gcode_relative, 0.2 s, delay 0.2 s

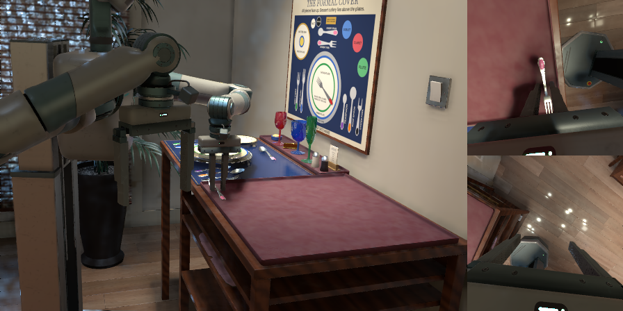R 274 -551 221, 0 0 -100, -77 -64 0, 128. L 400 62 27, 0 1 -100, -96 -27 0, 24. Base. Camera 380 -1439 532, 4 97 -26, 100 -3 4

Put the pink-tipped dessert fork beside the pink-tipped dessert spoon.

T2 G91 G1 X-0.7 Y0.5 Z-1.0
